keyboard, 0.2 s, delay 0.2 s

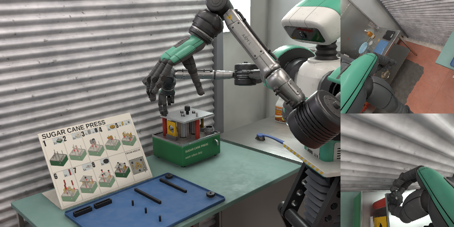R -50 511 1896, 0 100 0, -15 0 99, 24, tips 11 28 124, 26 65 126, 6 69 125, -10 43 56, -22 42 51. L 6 213 963, 0 100 0, 98 0 19, 96, tips 15 12 123, 21 -106 124, 4 -106 125, -13 -107 122, -28 -104 102. Base. Camera 739, -1 26 96, 100 4 0

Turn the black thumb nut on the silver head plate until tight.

R> z7 thumb 1 -4 0 index 0 3 0 middle 0 3 0 little 0 0 1
